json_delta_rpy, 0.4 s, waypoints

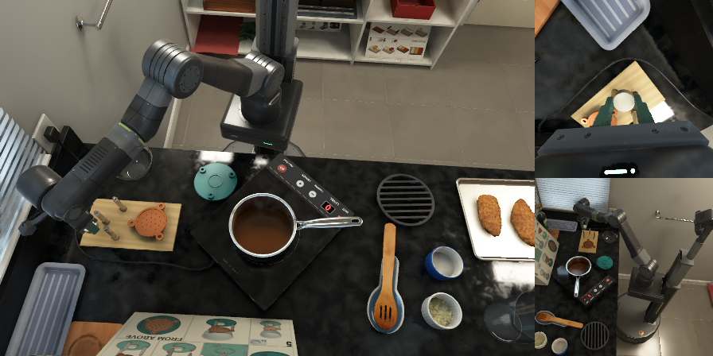R 666 -316 116, 0 0 -100, -42 -91 0, 36. Base. Camera 868 199 1010, -45 -9 -89, -24 97 3

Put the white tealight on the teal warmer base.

{"arm": {"position": {"x": -43.5, "y": 44.3, "z": 39.4}, "rotation": {"roll": 0.3, "pitch": -0.3, "yaw": 0.5}, "grip": 0.00}, "base": {"forward": 0.1, "left": 0.2, "turn_left": 0.0}}
